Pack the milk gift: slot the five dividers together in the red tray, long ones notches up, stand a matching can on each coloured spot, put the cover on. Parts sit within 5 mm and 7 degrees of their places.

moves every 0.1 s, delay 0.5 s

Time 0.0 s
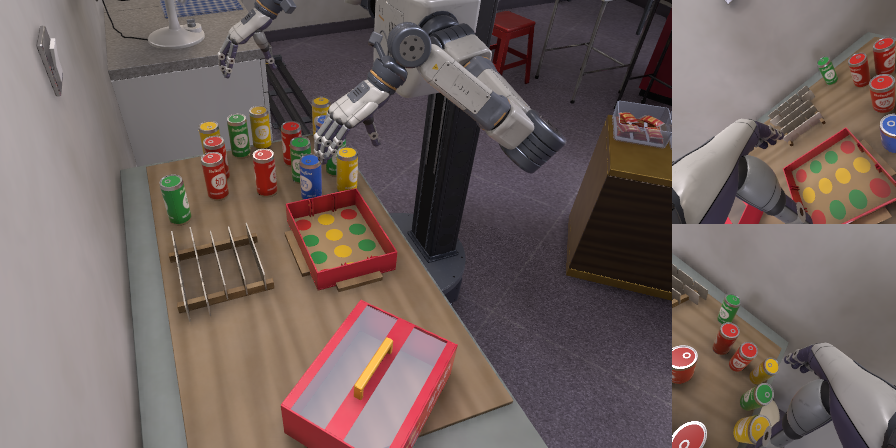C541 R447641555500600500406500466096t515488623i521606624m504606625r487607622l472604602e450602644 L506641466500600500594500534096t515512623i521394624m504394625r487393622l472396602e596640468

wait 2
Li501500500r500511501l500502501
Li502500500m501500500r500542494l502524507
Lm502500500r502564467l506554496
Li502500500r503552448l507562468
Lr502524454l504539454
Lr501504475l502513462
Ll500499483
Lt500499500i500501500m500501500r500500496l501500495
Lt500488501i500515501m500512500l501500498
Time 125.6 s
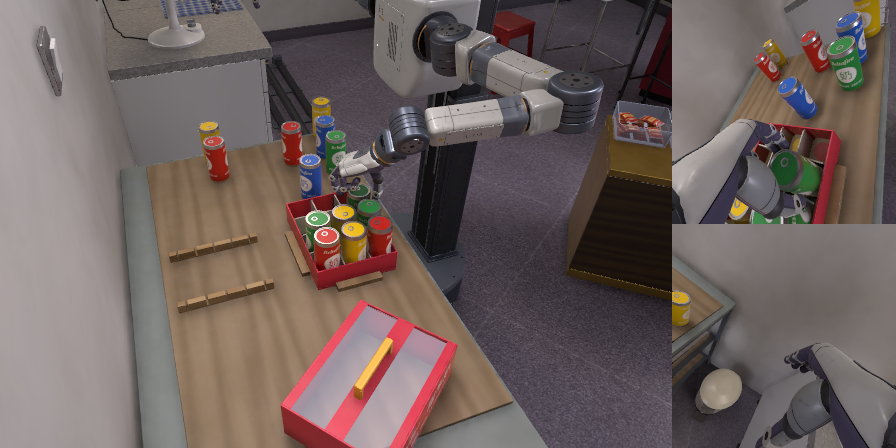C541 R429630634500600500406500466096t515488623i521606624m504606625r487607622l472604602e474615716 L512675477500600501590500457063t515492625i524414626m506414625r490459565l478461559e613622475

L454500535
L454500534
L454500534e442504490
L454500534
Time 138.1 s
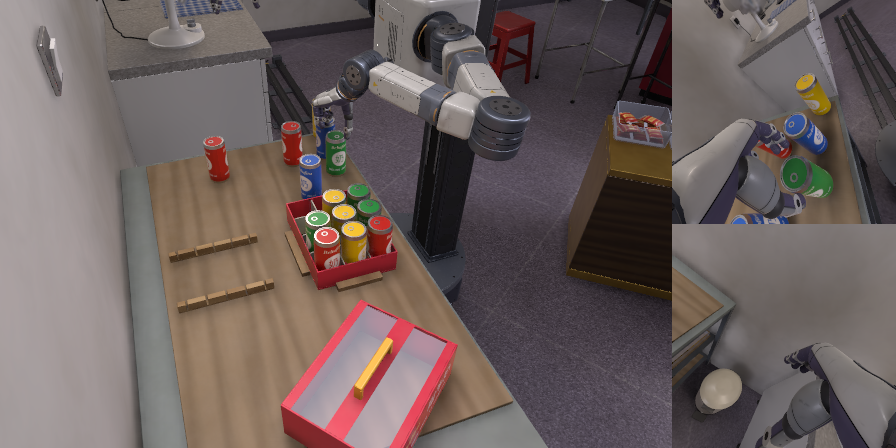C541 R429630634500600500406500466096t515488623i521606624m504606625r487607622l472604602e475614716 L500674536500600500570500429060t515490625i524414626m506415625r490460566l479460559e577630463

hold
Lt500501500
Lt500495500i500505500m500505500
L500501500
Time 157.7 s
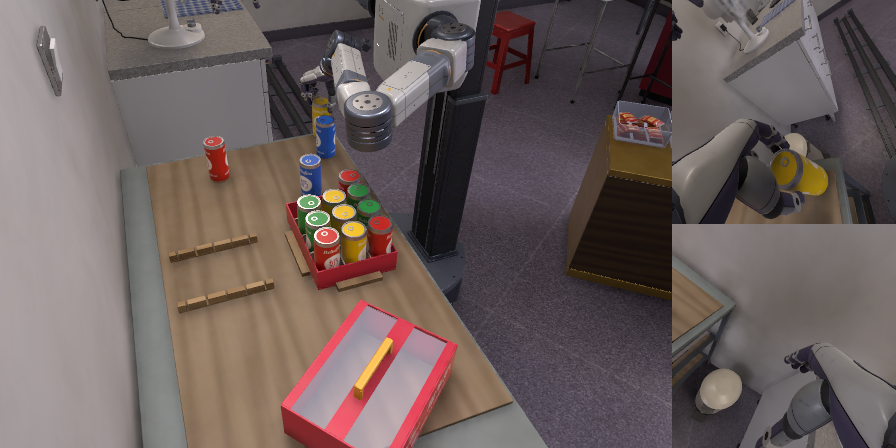C541 R430630634500600500406500466096t515488623i521606624m504606625r487607622l472604602e475614716 L490679582500600500570500429051t515486624i523420626m506420625r490460566l479461559e517636481

Lt501483498i500505499m500505498r500500497l500500497
Lt501479497i499508499m500508498l501500497
Lt501481497i499509499r500500497
L500492500t501481496i499511498m500510497r500500497l501499498
L500478500l500500498
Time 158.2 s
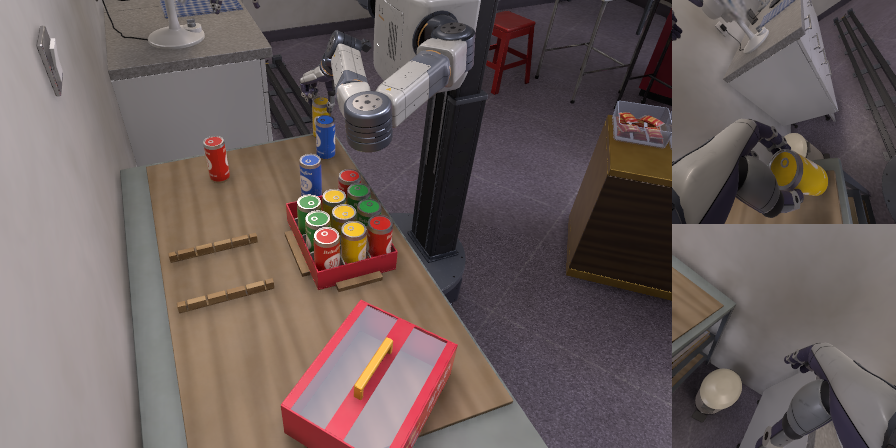C541 R429630634500600500406500466096t515488623i521606624m504606625r487607622l472604602e475614716 L490679582500600500570500429049t515487624i524423626m506423626r490460566l479461559e517636481

L500461500r500500497l500500498
Re500499500 L500449501t502481497r500500497l500500498e498464500
L500443495500499500500e503461498
L501446485500496500500m499510498r500499497l500499498e514466491
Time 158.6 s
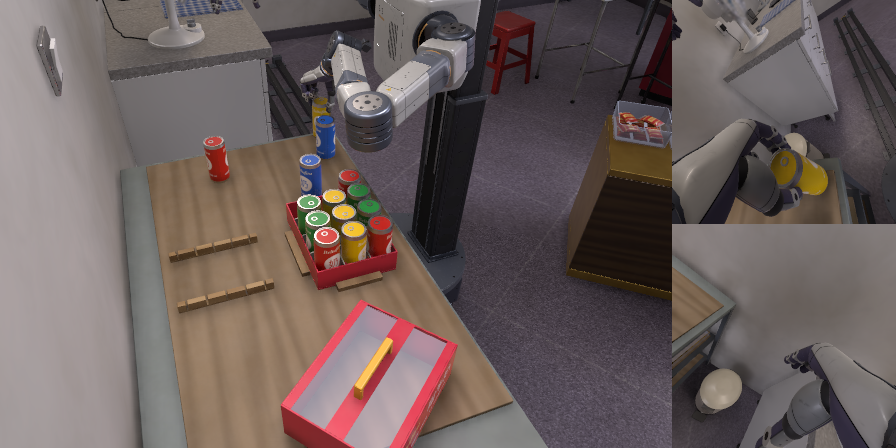C541 R430630634500600500406500466096t515488623i521606624m504606625r487607622l472604602e475614716 L490679582500600500570499429045t515483624i524423626m506423625r490460563l479461556e517635481

L501456470500495500500e530477480
L502470456501494500500
L503484446500494500500m500509498r499499499l500499499
L503494442500494500500
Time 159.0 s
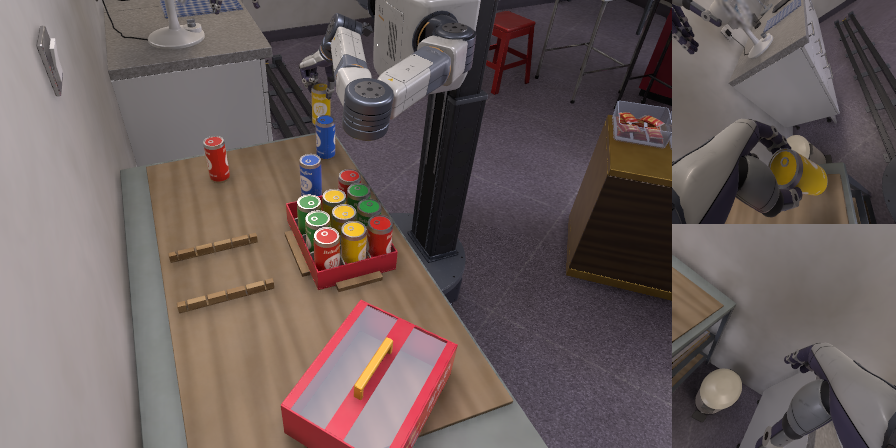C541 R429630634500600500406500466096t515488623i521606624m504606625r487607622l472604602e475614716 L490663582500600500570500429045t515484624i524424625m507424625r490460559l479460554e516623481

L503499442500495500500
L502500442500495500500r500499499
L503500443500495500500
L503500443499494500500
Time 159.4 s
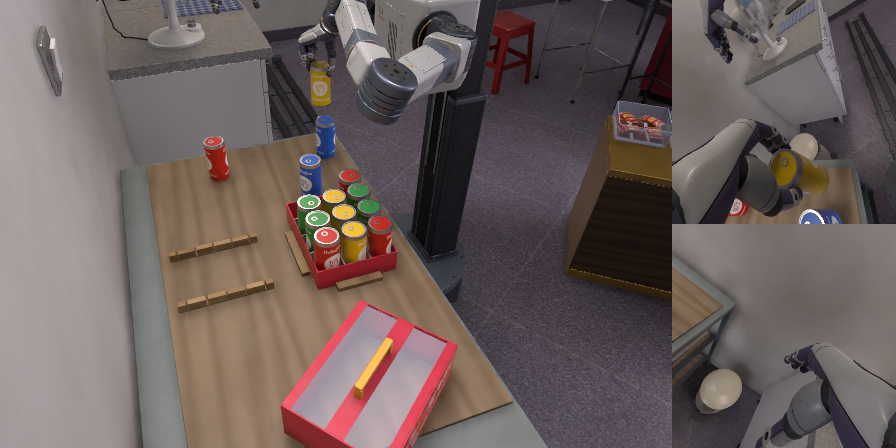C541 R429630634500600500406500466096t515488623i521606624m504606625r487607622l472604602e475614716 L490647568500600500575500434045t515484624i524424625m506424625r491459557l479459552e533618471

L503499442499494500500
L502499442500494499500
L502499443500494499500
L502500443499495500500
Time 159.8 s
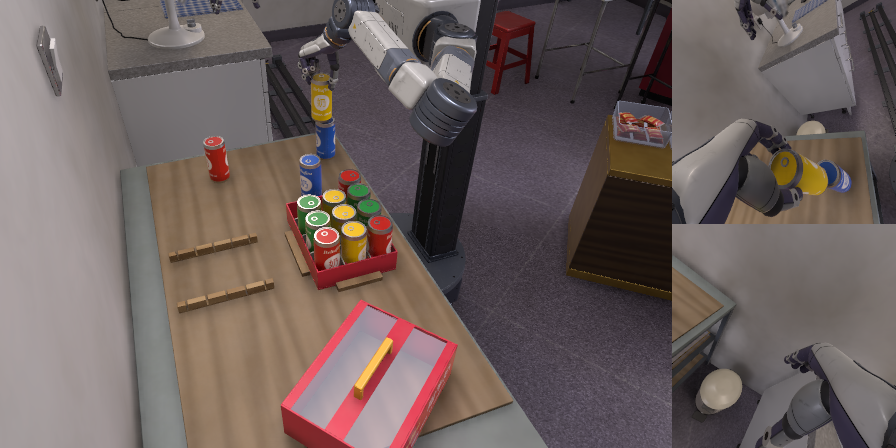C541 R429630634500600500406500466096t515488623i521606624m504606625r487607622l472604602e475614716 L491647544499600501580501440045t515484624i524424625m506424625r490458556l478459551e559623463

L503500443499495500500
L503500442500494500500
L503499447500494500500
L502499457499496500500
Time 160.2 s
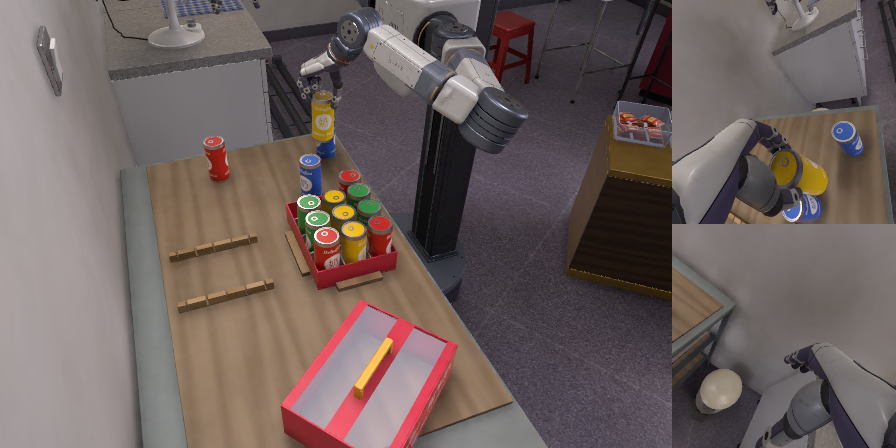C541 R430630634500600500406500466096t515488623i521606624m504606625r487607622l472604602e475614716 L493647520500600501585500447045t515484624i524424625m506424625r490458556l478459551e579625463

L501499471499497500500
L500499487
hold
hold
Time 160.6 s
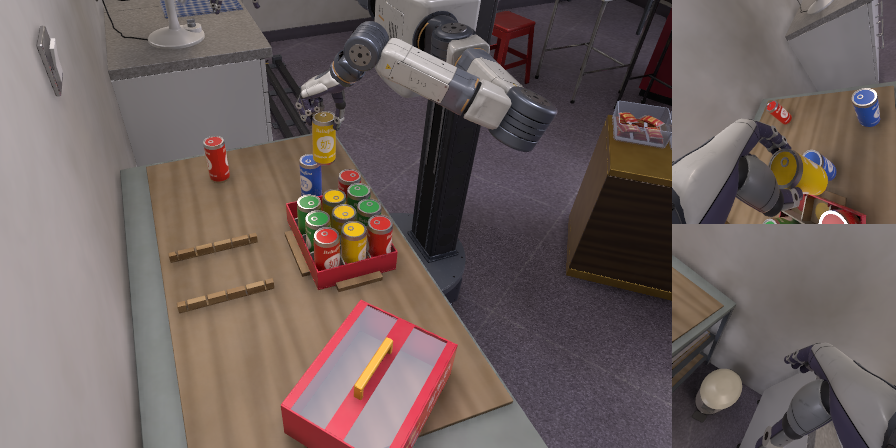C541 R429630634500600500406500466096t515488623i521606624m504606625r487607622l472604602e475614716 L494647496500600501589500454045t515484624i524424625m506424625r490458556l478459551e590625465

hold
hold
L500511500
L500524500499500499500
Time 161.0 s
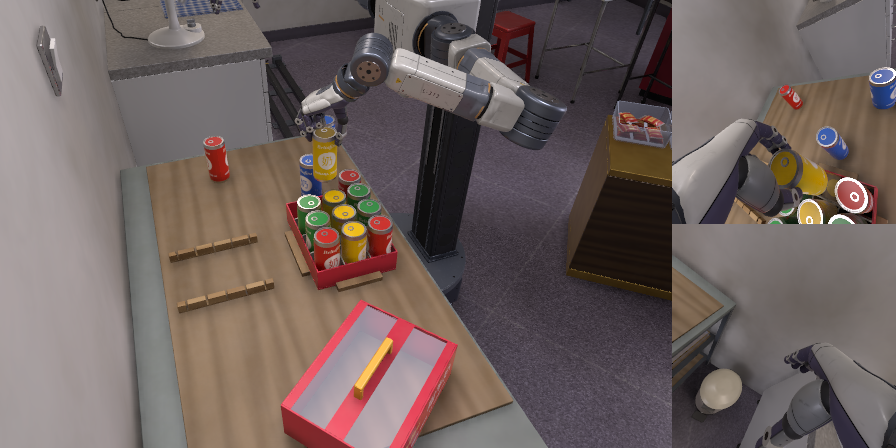C541 R429630634500600500406500466096t515488623i521606624m504606625r487607622l472604602e475614716 L494647486500600500590500457045t515484624i524424625m506424625r490458556l478459551e592625466

L500535500
L500538500
L500533500
L501524500
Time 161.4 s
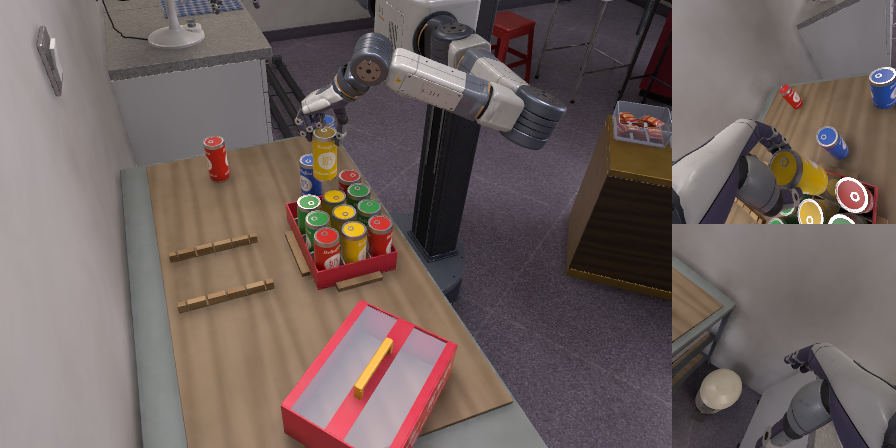C541 R429630634500600500406500466096t515488623i521606624m504606625r487607622l472604602e475614716 L494647486500600500590500457045t515484624i524424625m506424625r490458556l478459551e592625466

L501518501
L500516500
L500520500
L500523500
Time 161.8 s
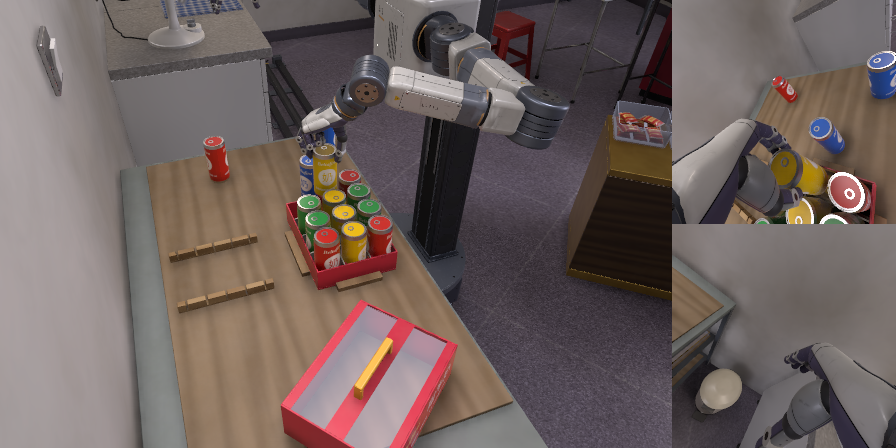C541 R429630634500600500406500466096t515488623i521606624m504606625r487607622l472604602e475614716 L494662486501600499590499457045t515484624i524424625m506424625r490458556l478459551e595625466

L500522501
L500517500
L500509500
hold
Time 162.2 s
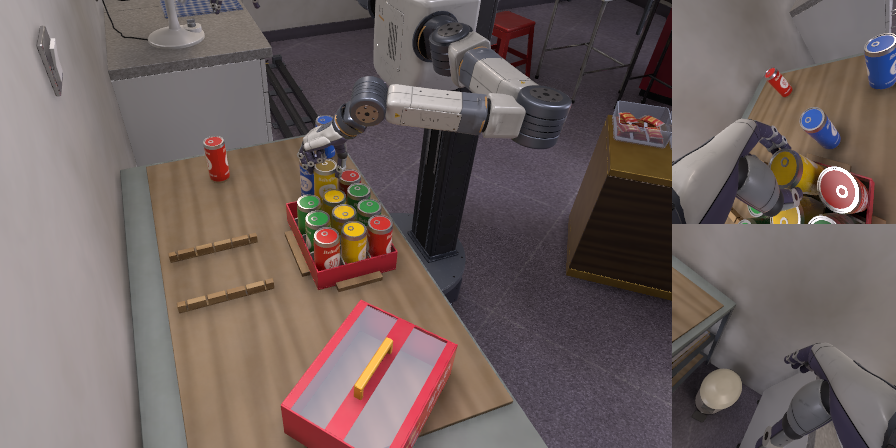C541 R429630634500600500406500466096t515488623i521606624m504606625r487607622l472604602e475614716 L494670486501600499590499457045t515484624i524424625m506424625r490458556l478459551e595625467

hold
L500500500t501490499i499505500m500505499
Lt501500500i500501500m500501500
Lt500502500i500498500m500498500
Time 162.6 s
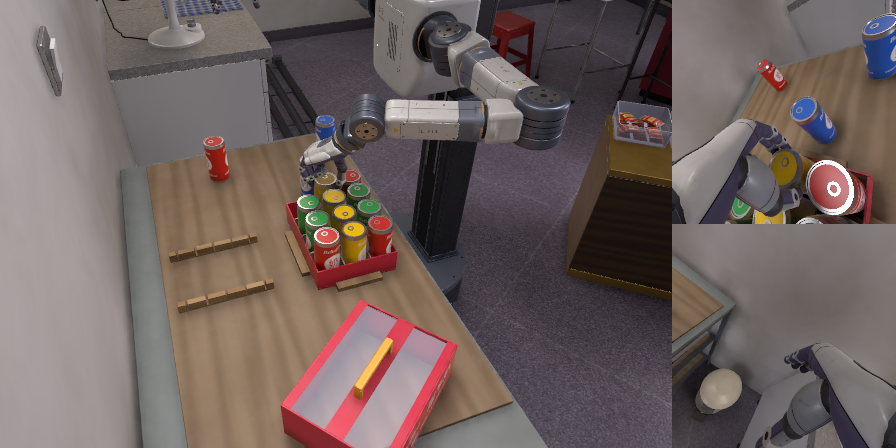C541 R429630634500600500406500466096t515488623i521606624m504606625r487607622l472604602e475614716 L494678486501600499590499457045t515484624i524424625m506424625r490458556l478459551e595626467

Lt500504500i500496500m500496500
Lt500508500i500491500m500490500r500501502l500501502
Lr500503503l500501504
Lt500504500m500495500r500501506l500501503
Lr500501504l501502503
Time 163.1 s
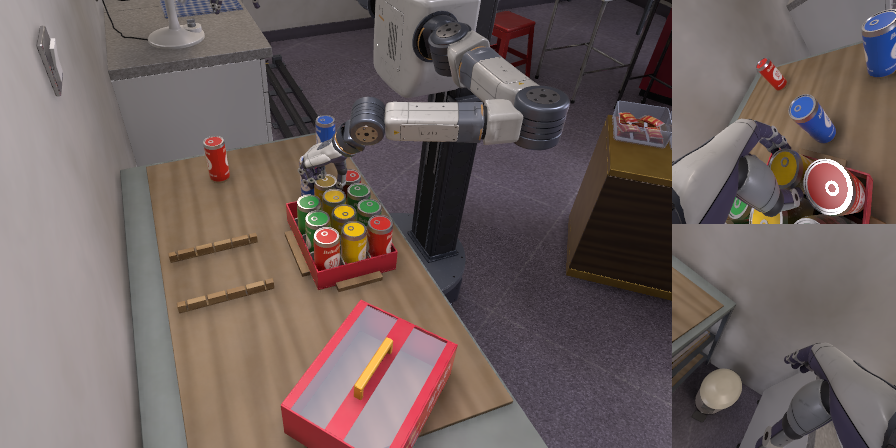C541 R429630634500600500406500466096t515488623i521606624m504606625r487607622l472604602e475614716 L494678486501600499590499457048t515486625i524423625m506423626r490458556l478459551e595626467

Lr500500503l501502503
Lr500500502l501501503
L500493500r500500502
L500479500r500500502l500500502
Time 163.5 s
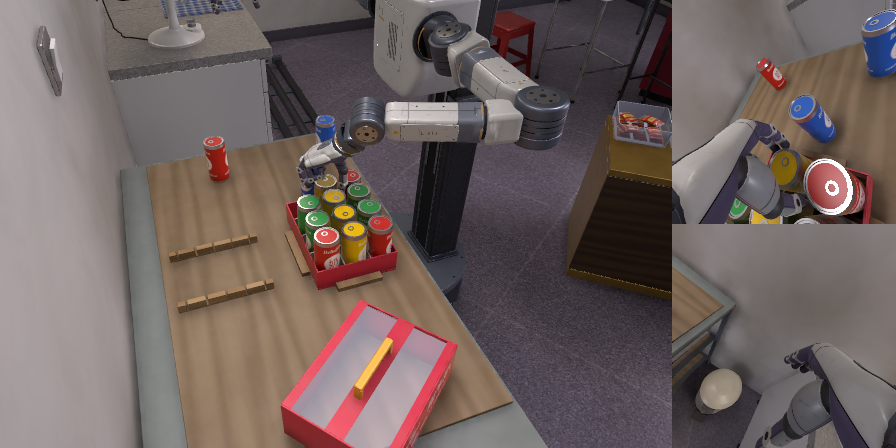C541 R430630634500600500406500466096t515488623i521606624m504606625r487607622l472604602e475614716 L494679486501600499590499457064t515493625i524414626m506414626r490460559l478460554e595626467

L493469505i499500500r500500502
L480468513r500500502
Re500500499 L467476520e461505490
L457486525l500499501
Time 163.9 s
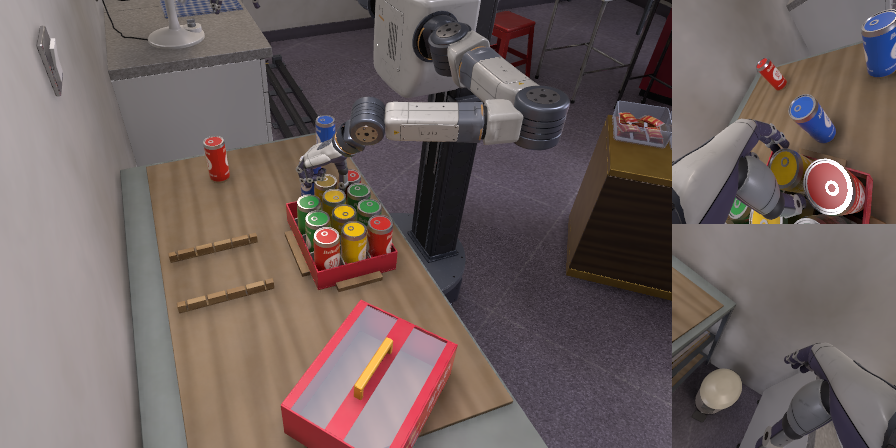C541 R429630634500600500406500466096t515488623i521606624m504606625r487607622l472604602e475614716 L494678486501600499590499457064t515493625i524414625m506414626r490460563l479461558e595626467

L452493529
L451498531
L451498530
L451499530
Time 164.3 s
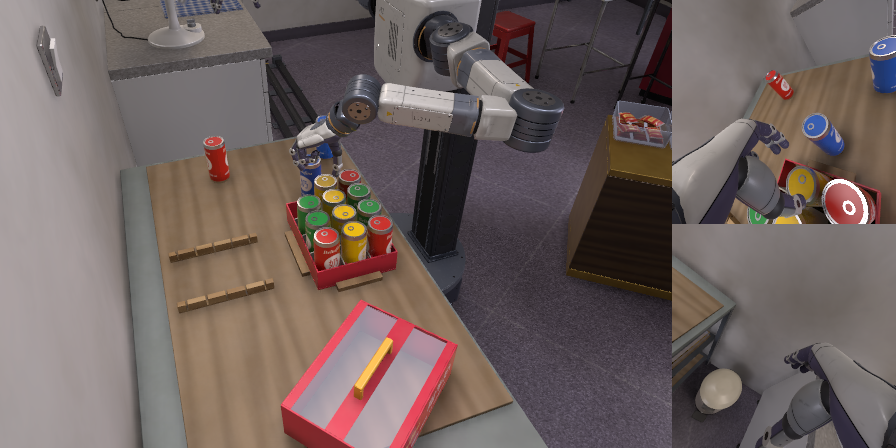C541 R430630634500600500406500466096t515488623i521606624m504606625r487607622l472604602e474614716 L487666491501600500590499457064t515493625i523414625m506414626r490460566l478461559e587627464

L452500530500500501500e445500508
L452501530
L452501530
L452502530
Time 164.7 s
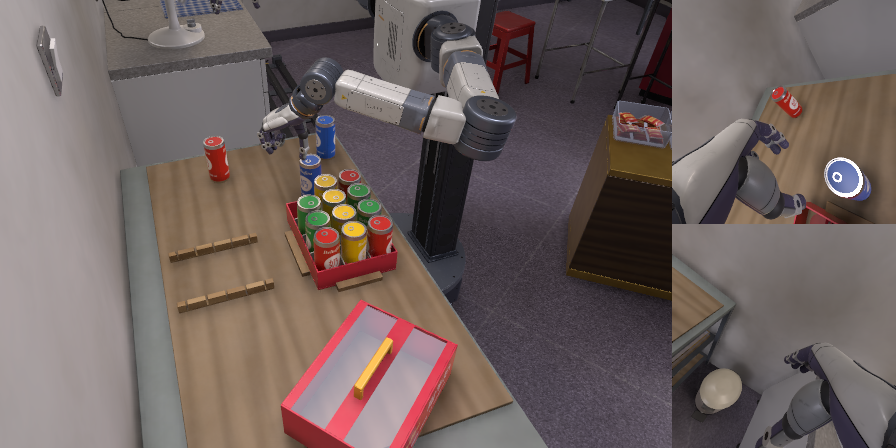C541 R430630634500600500406500466096t515488623i521606624m504606625r487607622l472604602e474614716 L467664503501600499590499457064t515493625i523414625m506414626r490460566l478461560e563629463

L452505530
L452508530500500501500
L459512526
L469516519
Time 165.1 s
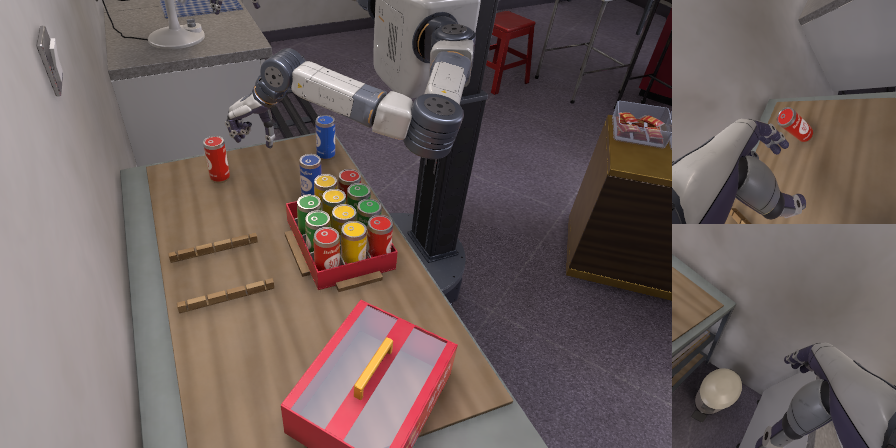C541 R429630634500600500406500466096t515488623i521606624m504606625r487607622l472604602e474615716 L447664515501600499590499457064t515493625i523414625m506414626r490460566l478461560e540630468

L481515511e484503512
L492509504
hold
hold
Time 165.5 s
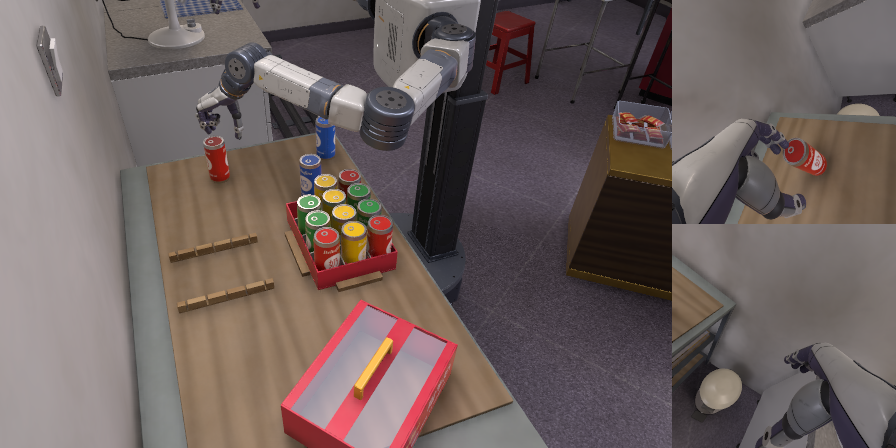C541 R429630634500600500406500466096t515488623i521606624m504606625r487607622l472604602e474615716 L428667527501600500590499457064t515493625i523414625m506414626r490460566l478461560e521631478

hold
L500508500
L500516500t500495500i500502500m500503500l501500499
L500521500t500497500i500503500l501500500
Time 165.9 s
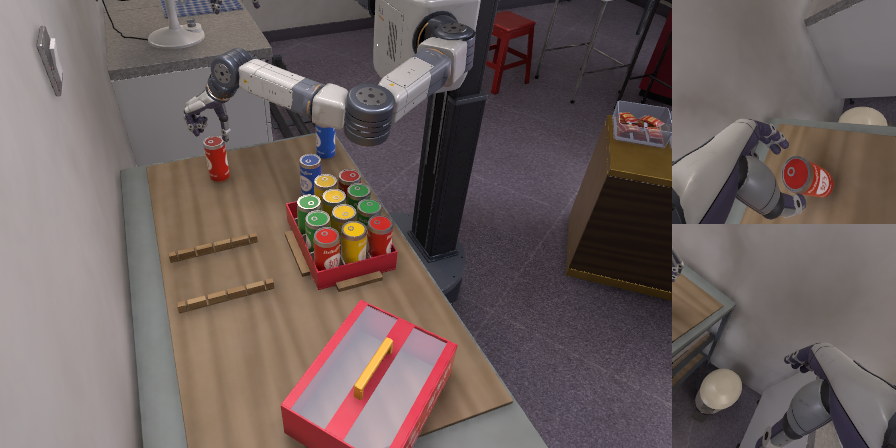C541 R430630634500600500406500466096t515488623i521606624m504606625r487607622l472604602e474615716 L423671530500600500590500457064t515493625i523414625m506414626r490460566l478461560e517632481

L500518500t500493500i500503500m500504499r500500499l501500499
L500512500t499500500i501500500m500501500r500500501l500501500
L500504500t500501500i501500500
Lm500499500r500500501
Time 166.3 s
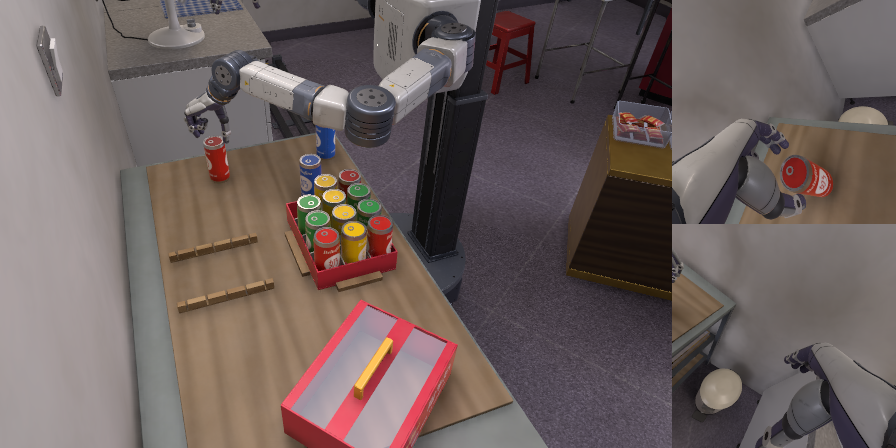C541 R430630634500600500406500466096t515488623i521606624m504606625r487607622l472604602e474615716 L423674530500600500590500457062t515492625i523414625m506415626r490460566l478461560e517634481

hold
hold
Lt500495500i499505500m500505500
L500501500
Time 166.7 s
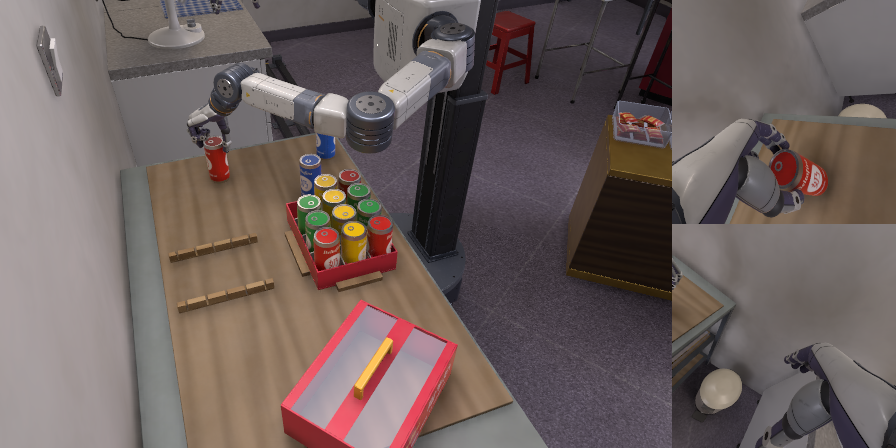C541 R429630634500600500406500466096t515488623i521606624m504606625r487607622l472604602e474615716 L423679530500600500590500457057t515489625i524416625m506417625r490460566l479461559e517636481

Li500505500m500505500
Lt500496500i500505500m500505500
Lt500501500i500505500m500505500
Lt500501500i500501500m501500500
Lt500493499i500503499m500502499r500500499l500499499
Lt501483498i499505499m500504499r500500497l501499498
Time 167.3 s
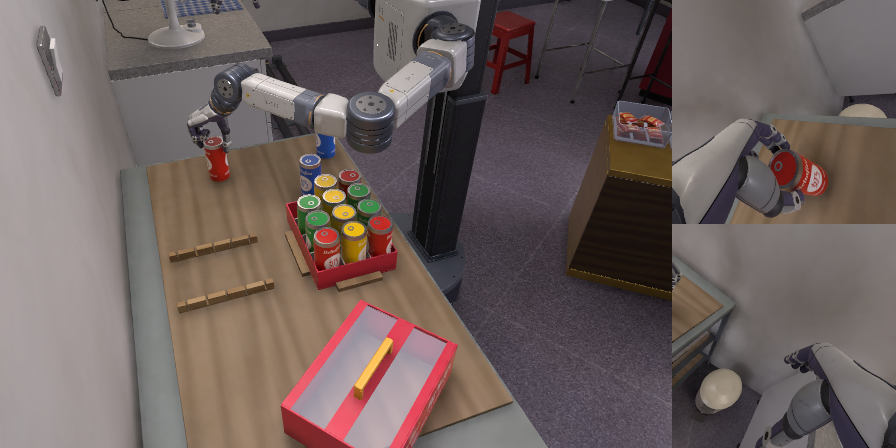C541 R430630634500600500406500466096t515488623i521606624m504606625r487607622l472604602e474615716 L423679530500600500590500457050t515486625i523421625m506421625r490460566l479461559e517636481

Lt501479497i499508499m499508498l501500497
L500497500t501481497i499509499r500500497l501500497
L500486500t501481497i499511499m500510498r500500497
L501471499r500500497l500500498
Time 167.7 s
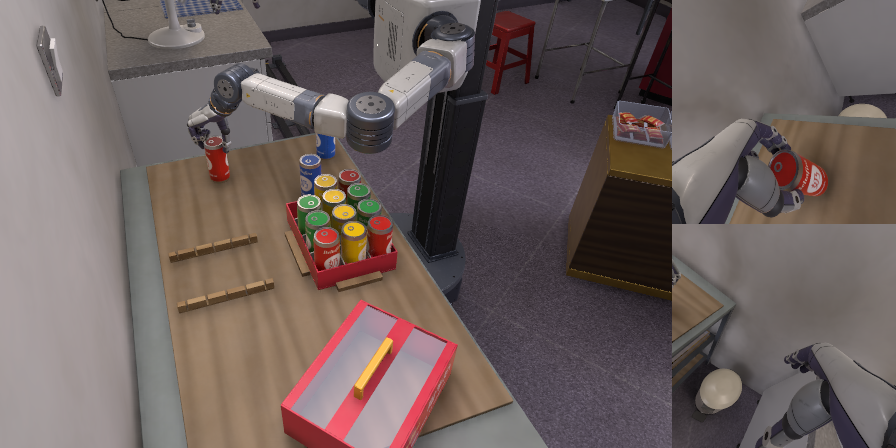C541 R429630634500600500406500466096t515488623i521606624m504606625r487607622l472604602e474615716 L423679530500600500590500457048t515486625i524423625m507423625r490460566l479461559e517636481

L505456496t501481496i499511498r500500497l500500498
L511448492r500500497l500499498e509476492
L519449485e515477488
L526456478r500499497l500499498e524480484
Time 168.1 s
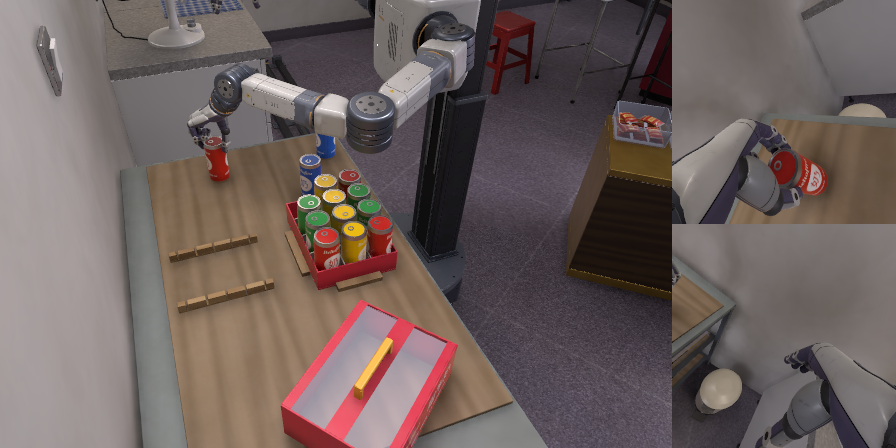C541 R429630634500600500406500466096t515488623i521606624m504606625r487607622l472604602e474615716 L423678530500600500590499457045t515483625i524423625m506423625r490460563l479461556e517636481

L533467472501500500500
L538474468
L541483466r499499499l500499499
L542488464
